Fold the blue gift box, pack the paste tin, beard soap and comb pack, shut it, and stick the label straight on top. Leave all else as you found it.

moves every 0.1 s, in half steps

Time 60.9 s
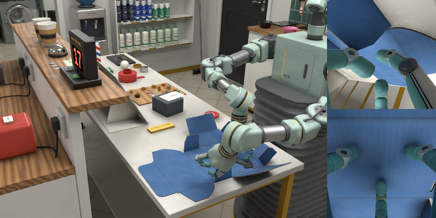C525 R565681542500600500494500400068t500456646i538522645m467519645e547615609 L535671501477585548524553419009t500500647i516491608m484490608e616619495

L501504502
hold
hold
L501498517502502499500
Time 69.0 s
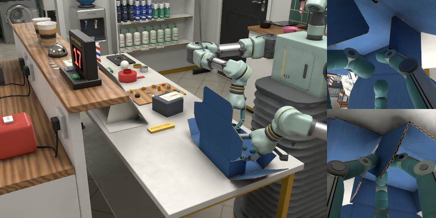C525 R564667572487597479541486410013t500486646i513508646m487507646e533606643 L566667518453580537494539408009t500500646i516491608m484490608e661629476

Rt500504501i497498501m502499501
R500500504t500505500i496497500m504498500
Rt500505500i496497500m504497500
Rt500501500i495497500m504497500
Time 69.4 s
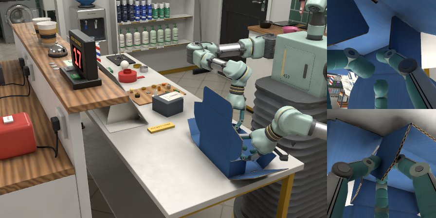C525 R564668573487597479541486410006t500489647i510506647m490506647e533606643 L566667518453580537494539408009t500500647i516491608m484490608e661629476

R499498503i495496499m500499500
R490502498504500494500t500504498i497497498m502498498
R479506492505500487500t500512494i489493492m511493493
R471510489507500482500t500518490i481488485m520489486
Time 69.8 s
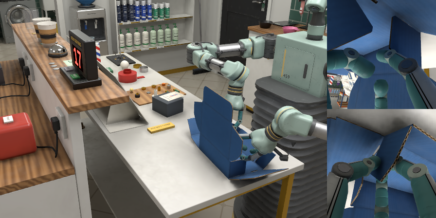C525 R562668572491598481540487409001t500491647i506505646m493505646e533607643 L567667518453580537494539408009t500500647i516491608m484490608e661629476

R468512488508500479500t500521488i478485482m523486483
R468516488508500479500 Lt500502501
R468518488508500479500t500519489i480485484m521486484 Lt500502500
R468522488508500479500
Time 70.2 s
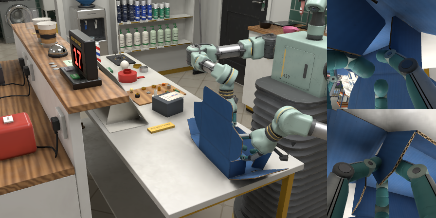C525 R557671570503599487539487409000t500492646i504505645m494505646e533609644 L566667518453580537494539408009t500500647i516491608m484490608e661629476

R471526489506500480500i481485484
R477530493506502484500
R485532496i480485484
R493526499502500495500
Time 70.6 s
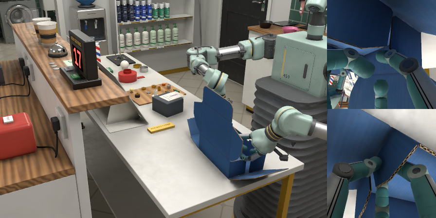C525 R554675568511599490537486408000t500492646i504506645m494505646e533612643 L566667518453580537494539408009t500500646i516491608m484490608e661629476

Lt500503502
Rm522486483
hold
hold
Rt500522485i476483478m526483477 L502502499498510514500
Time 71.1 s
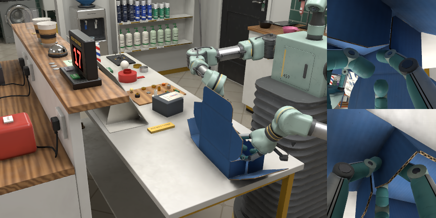C525 R553675568512599490537486408000t500492646i504506645m494505646e533613643 L566667518453580537494539408009t500500647i516491608m484490608e661629476

Rt500523485i475482477m528483476 L503504497494520527500
Rt500523484i474482476 L502508495493520529500
Rt500518489i480485483m522486483 L501510497494512522500
R504500498t500506497i493495495m508495495
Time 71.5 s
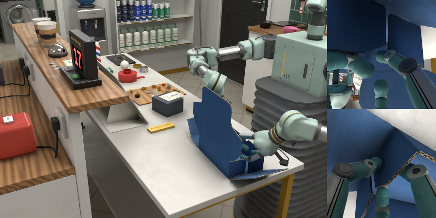C525 R553676568512599490537486408000t500493645i504506645m494506646e533613643 L567667517446574539481535408009t500499646i516490608m484490608e666631476

R503494497t500499500i501500500m499500500 L498510501498502505500
R503490497t500498500i502501500m498501500
R503486497t500497500i502501500m497501500 Li501502499
Rt500497499i503501499m497501499
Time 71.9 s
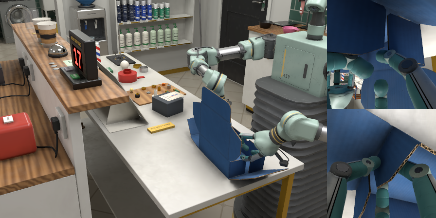C525 R553675568512599490537486408005t500489646i506508646m491507646e533612642 L567667517446574539480534408010t500499646i516490608m484490608e666631476

R502488499t500490500i509503500m491504500 Lt500504502
R501490502i509503501m492503501
R498490501499500503500t500494501i508502501
R489490496498500516500 Lt500504502i500499500
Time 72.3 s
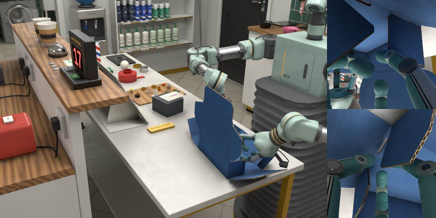C525 R553673567512599490537486408022t500480646i515510646m483510647e533612642 L567668517445574539480534408010t500499646i517491608m484490608e667632476

R476492491497502532500 Lt500504502
R469492485496502545500
R465492485496502550500 L500504500t500504502
R464490483497502552500 L500504500500500500500
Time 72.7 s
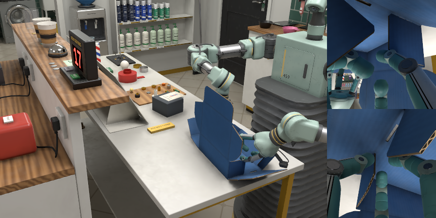C525 R548672565491599488539493408024t500480647i517510646m483510647e533607639 L567668517444573539480534408010t500500647i517490608m484490608e667632476

R464492483496502550500
R475492487496502537500
hold
Lt500504501
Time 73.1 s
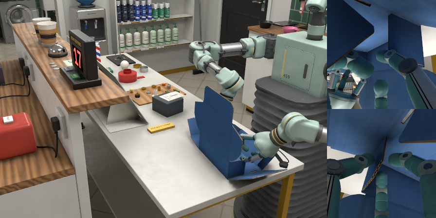C525 R543671563470594487538500408024t500480647i517510646m483510647e534603634 L567668517444573539480533408010t500500647i517490608m484490608e667632476

R498498501
hold
Lt500505502
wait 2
R499500503
Lt500505503
R499500503
hold
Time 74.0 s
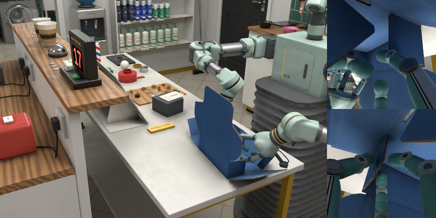C525 R543672562469594487538500408024t500480647i517510646m483510647e535603634 L567668517444573539480533408010t500500647i517490608m484490608e667632476

Lt500504502
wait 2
R499498503500502500500t500505500i497498501m504497500
hold
Rt500505500i496497500m505497500
R500498504500502500500
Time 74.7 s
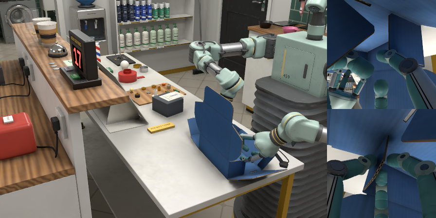C525 R542672563469594487538500407016t500485647i514509647m486508647e535603634 L567668517444573539480533408010t500500647i517490608m484490608e667632476

Rt500505498i493495497m507496497
Rt500511495i486491492m514492492
Rt500515492i481489488m519489488 Lt500503501
Rt500510495i490494493m510493493
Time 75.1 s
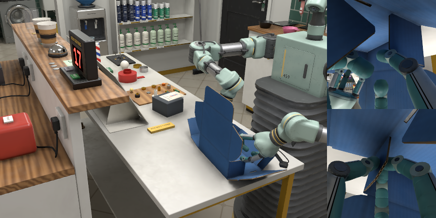C525 R542672563468594488537500407001t500490645i506504644m494504644e535603634 L567668517444573539480533408010t500500646i517490608m484490608e667632476

Rt500508496i493495496m506495496
Rt500510495i491494494m508494494
Rt500515491i485490489m515490489
R500498504t500516491i484490488m516489488
Rt500516491
Ri484490488
R499500503i484489488
R498502501 L498502501
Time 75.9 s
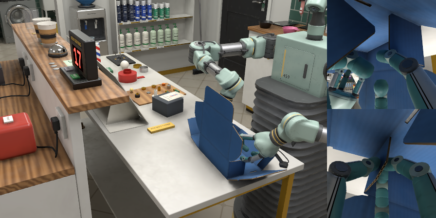C525 R542672563468594488537500407000t500490645i506504643m495504643e534603634 L567668517444573539480533408010t500500647i517490608m484490608e667632476

L491492495502500495500
L484482489505500491500t500503502
Rm515488488 L476474484508498488500
L471472484508498488500
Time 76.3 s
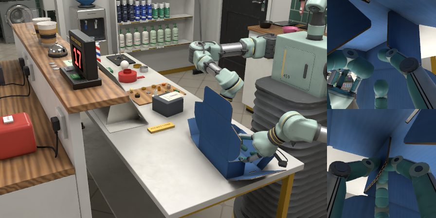C525 R542672563468594488537500407000t500490645i506504643m495504643e534603634 L565666516447574540481536409012t500503648i517490608m484490608e664631476

L467478484509496490500t500498499
R502502504 L467486484507496490500t500497498
L475498489
Rt500512493i488491492m511490492 L486510493
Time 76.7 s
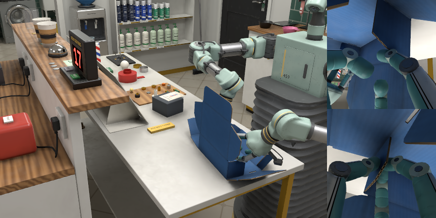C525 R542672563468594487537500407000t500490645i506504643m495504643e534603634 L560664513450576543485541410010t500501647i517490608m484490608e658629477

R503498501t500504498i496497498m504497498
R504496498t500499500i501500500m499500500
Rt500498500i502501500m498501500
R504496498t500497500i503502500m497501500 Lt500503502
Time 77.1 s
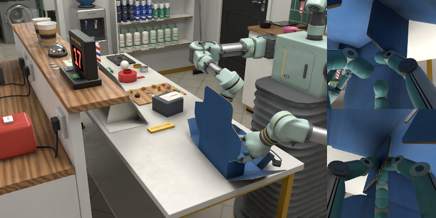C525 R542672563468594488537500407004t500488645i507505644m493505644e535603634 L559665512450576543485541410011t500497645i517490608m484490608e657630477

Rt500497500i503502500m497502500
Rt500493500i508504501m493504501 Lt500505503
Rt500494501i508504502m492504502 L502502504
R503496503m493503502 Lt500506503
